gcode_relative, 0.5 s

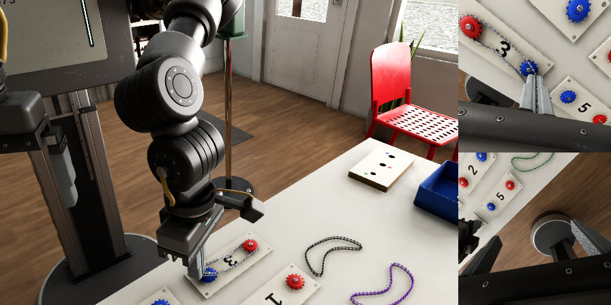R 549 -153 209, 0 0 -100, -43 -90 0, 110. L 622 36 30, 0 1 -100, 50 -87 0, 1. Camera 935 -134 452, -69 51 -51, 60 80 0

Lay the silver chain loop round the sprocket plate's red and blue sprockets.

T2 G91 G1 X2.1 Y0.6 Z-6.2 A-0.1 B0.0 C-22.8 S0.0
